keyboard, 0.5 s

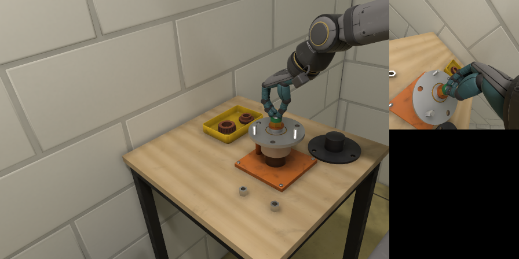R 143 353 629, -1 100 0, -65 -1 76, 5, tips 13 30 104, 20 47 104, 5 48 104. Base. Camera 504, -6 51 86, 99 12 0

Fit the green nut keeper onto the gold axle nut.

> a1 r19 z29 thumb 0 -12 0 index -1 10 -1 middle -1 12 0
